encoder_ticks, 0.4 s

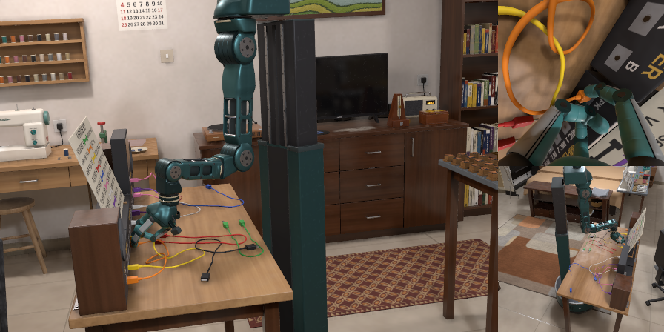R joints -9 -3 101 -3 -96 32, 443 -24 35, 64 -28 -72, 66 -28 70, 22, tips 0 29 105, 13 7 148, -12 7 148. Torso joints 742. Base. Camera 1009 1493 628, -53 -82 -23, -83 55 -5
1945,2015,3200,2009,957,2412,22,0,29,105,13,7,148,-12,7,148,742,0,0,2048

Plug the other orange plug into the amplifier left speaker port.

1944,2015,3200,2007,962,2414,8,0,29,105,-5,-2,138,5,-2,138,742,0,0,2048
